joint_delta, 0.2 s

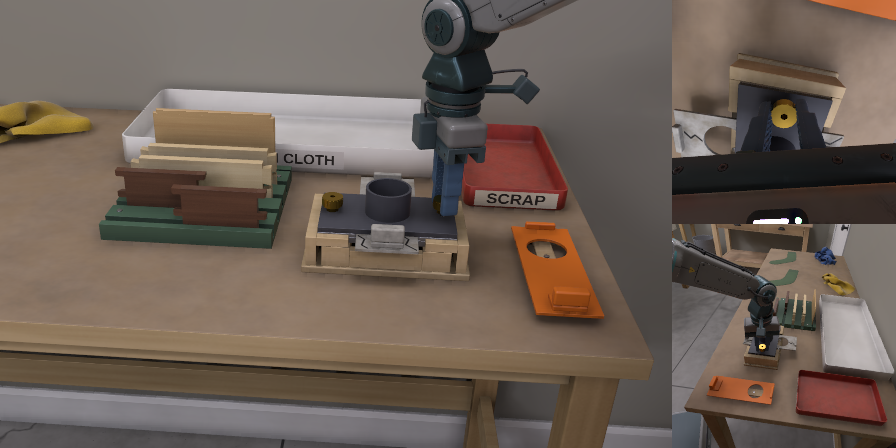R joints 23 35 39 95 -26 59 -61, 589 39 79, 0 -1 -100, -100 8 0, 23. Torso joints 434. Camera -187 422 496, 84 -26 -47, -28 -96 2

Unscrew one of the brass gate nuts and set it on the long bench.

R546526578500444516245491
